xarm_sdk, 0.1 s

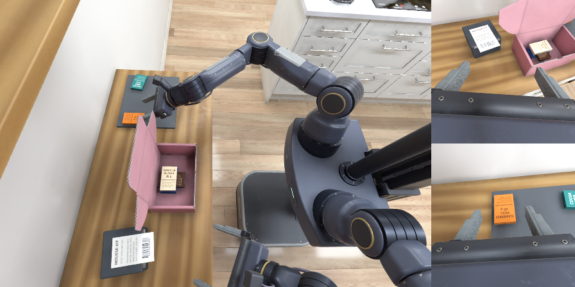R 718 -237 946, 84 0 -55, 0 -100 0, 73. L 475 242 1069, 76 -31 -58, -38 -93 0, 110. Base. Camera 502 222 1614, -7 -43 -90, -100 1 7
right.set_servo_cartesian([718.3, -236.8, 945.8, -179.7, -56.9, -0.1])
right.set_gripper_position(563)
left.set_servo_cartesian([475.4, 242.5, 1069.5, -179.8, -54.9, -22.2])
left.set_gripper_position(850)
base.move(0.0, 0.0, 0.0)

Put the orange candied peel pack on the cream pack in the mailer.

right.set_servo_cartesian([731.4, -236.6, 938.0, -179.7, -56.9, -0.1])
left.set_servo_cartesian([475.3, 242.5, 1069.5, -179.8, -54.9, -22.3])
base.move(-0.1, -0.2, 0.0)
